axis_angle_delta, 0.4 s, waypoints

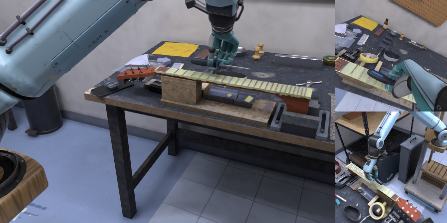R 908 -258 179, -8 23 -97, 99 -10 -10, 14, tips 16 33 124, 21 61 125, 4 63 126, -12 58 122, -28 60 110. Camera 8 -535 542, 78 38 -50, 42 -91 -3

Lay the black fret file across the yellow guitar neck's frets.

position: 0.6 -3.2 -1.2; rotation: 0.16 -0.21 0.96 4.5; gripper: 0.1; thumb: 0.1 1.5 -0.5; index: 0.0 -0.9 -0.3; middle: 0.1 -0.9 -0.3; ring: 0.0 0.0 0.0; little: 0.0 0.0 0.0
